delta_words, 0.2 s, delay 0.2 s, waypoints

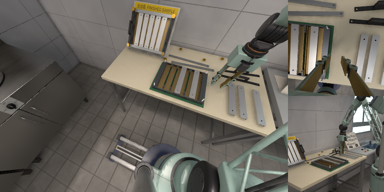R 500 534 419, -2 100 1, 91 2 -41, 47. Base. Camera 634, 0 86 51, 100 0 0

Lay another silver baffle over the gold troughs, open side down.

R right 90 down 10 near 40 tipnear 1 ccw 1 tipright 1 B500500500
